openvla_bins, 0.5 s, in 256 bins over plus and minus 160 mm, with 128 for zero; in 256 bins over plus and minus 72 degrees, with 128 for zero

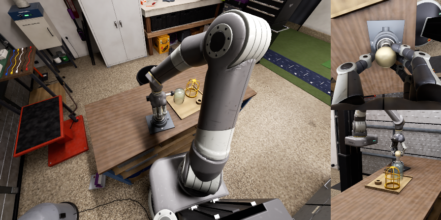R -46 3 836, 0 58 81, 23 79 -57, 55, tips 0 -40 175, 30 22 178, 0 38 178, -30 22 178. Camera 838, 0 -58 -81

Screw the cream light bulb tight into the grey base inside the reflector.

128 130 131 128 129 129 66 128 128 128 128 128 128 128 128 128 128 128 128
